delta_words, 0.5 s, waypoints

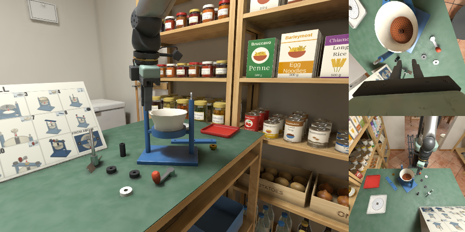R -86 90 556, -9 97 21, 37 23 -90, 27. Base. Camera 292, 0 22 97, 100 2 0

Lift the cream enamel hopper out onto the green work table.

R right 93 down 9 tipaway 5 ccw 1 tipleft 2 B500500500
